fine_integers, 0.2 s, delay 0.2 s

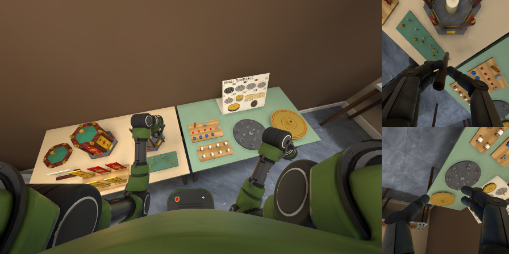R 314 -453 1159, 30 -30 -91, 70 71 0, 61, tips 0 -40 145, 12 38 147, -12 38 147. L 490 167 1072, -4 2 -100, 83 -55 -5, 5, tips 0 10 145, 12 -12 147, -12 -12 146. Base. Head -3 60. Camera 99 -4 1823, 50 -3 -87, -5 -100 0
31440,-45316,115946,10344,25231,-2293,6110,0,-3977,14527,1151,3842,14656,-1151,3843,14656,49041,16725,107238,-27339,-14668,354,468,0,983,14452,1152,-1164,14661,-1151,-1225,14638,0,0,0,-540,10490

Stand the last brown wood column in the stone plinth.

31425,-45297,115960,10345,25228,-2303,6144,0,-4032,14529,1151,3876,14659,-1151,3877,14659,55991,23968,114236,-27302,-14635,359,0,0,413,14169,1151,-588,14466,-1152,-650,14445,-15,7,-3,-540,10488
